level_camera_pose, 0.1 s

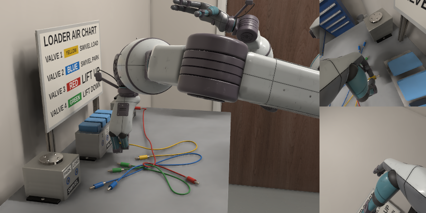R 101 38 1354, -83 -13 -54, -51 -23 83, 119, tips 21 -14 152, 30 130 154, 6 130 155. L -118 448 1028, 1 91 42, 7 -42 91, 0, tips 25 -45 133, 27 -70 136, 9 -56 79. Camera 488, 0 30 96, 100 0 0
R525510589417487446449477583119t500500500i500500500m500500500 L470612507501591542507458591000t500500500i500500500m500500500

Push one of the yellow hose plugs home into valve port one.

L465613508501591542507458590000t502481490i504519488
